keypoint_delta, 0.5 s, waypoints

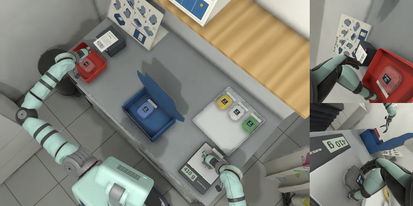R 216 1462 198, 14 98 16, -73 -1 69, 59, tips 12 3 105, 17 75 105, 4 74 105. L -409 1389 716, -25 93 28, -70 3 -72, 76, tips 13 5 104, 18 -83 105, 3 -84 105. Base. Camera 1511, -3 95 32, 100 3 0

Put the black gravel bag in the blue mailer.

R451437526493498509516500490t501521499i500487500m500493499 L500500500497500497504500503t500500500i500500500m500500500 B500500500
